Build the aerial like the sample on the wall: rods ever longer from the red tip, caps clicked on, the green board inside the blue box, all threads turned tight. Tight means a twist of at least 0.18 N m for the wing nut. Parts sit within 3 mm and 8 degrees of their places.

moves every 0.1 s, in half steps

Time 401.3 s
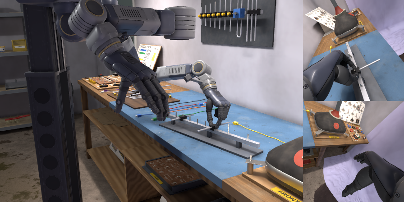C515 R491548414500600500591500458096t515488623i521606624m504606625r487607622l472604602e518501473 L557598528487598485440504580005t515468624i516439625m507456566r490458559l479459554e488564601

hold
Li501507498m500500501
Lt500494499i501509498
Lt500493499m500500499r500500499l500500499
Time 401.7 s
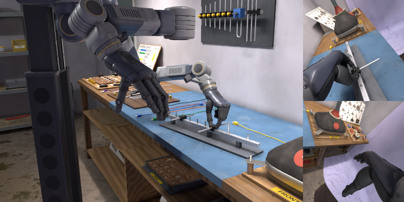C515 R491548414500600500591500458096t515488623i521606624m504606625r487607622l472604602e518501473 L557598528487598485440505580005t516468624i516439626m507456567r490458559l479459554e488563602

Lt500496499i501505499m500500499
L498502500t500500499i500499500r500500501l500500501
Lt500502500i500498500r500500501l500500501
Lt500503500i500497500
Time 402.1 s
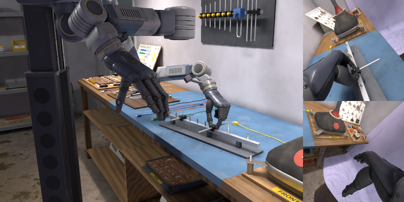C515 R491548414500600500591500458096t515488623i521606624m504606625r487607622l472604602e518501473 L557598528487598485440505580007t516469624i516438626m507456566r490458560l478459554e488563602

Lt500504500i500496499
hold
Lt500504501
Lt500504501
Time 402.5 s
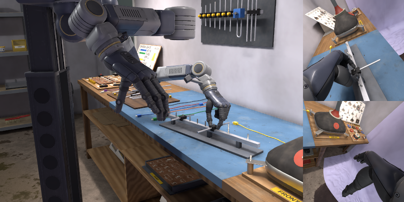C515 R491548414500600500591500458096t515488623i521606624m504606625r487607622l472604602e518501473 L557598528487598485440505580010t516470624i516434625m507456566r490458560l478459554e488563602

L498486502
L498460502t500505501
L494436513500496498500t499501500i499499500m500500503r500501502l501500501
L483426535500486498500t499499500m500501505r500502503l500500502
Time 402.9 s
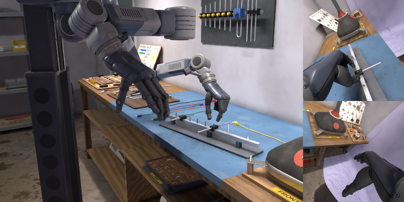C515 R491548414500600500591501458096t515488623i521606624m504606625r487607622l472604602e518501473 L556588530489598485438505579014t516474624i515434625m507456567r490459561l478459554e489563603

L473440559500476500500m499500506r500501505
L464464579500468500500m499500505l500500502
L460484590500464502500m500500502r500500502
L458496592500464502500m500500502r500500502l500500502
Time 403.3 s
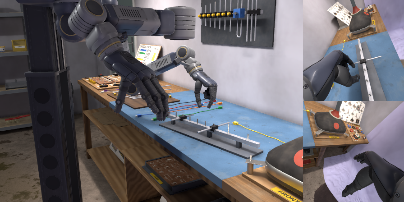C515 R491548414500600500591500458096t515488623i521606624m504606625r487607622l472604602e518501473 L549581547493598482421505561013t515473624i515433625m506457572r490460565l478459557e475568604

L458500592500462502500m500500502
L460500592500462502500
L460500593502462500500l501501501
L458502594502464500500
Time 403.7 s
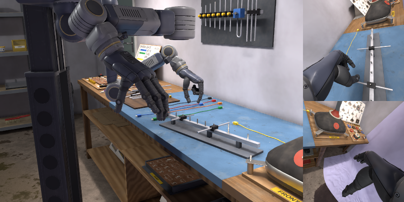C515 R491548414500600500591500458096t515488623i521606624m504606625r487607622l472604602e518501473 L541581567498598480407506536013t515473624i515433625m506457574r490460566l478460558e455574593

L458502592502464502500
L458502592502462502500l500501501
L458502594502462502500
L458502594500462502500
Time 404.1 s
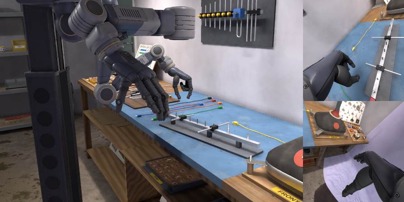C515 R491548414500600500591500458096t515488623i521606624m504606625r487607622l472604602e518501473 L532581587503598481400505508013t515473624i515433625m506457574r490460566l478461559e445573578

L458500594500462502500e492492453
L458500592502462502500
L460500592502464500500
L460500592500464500500
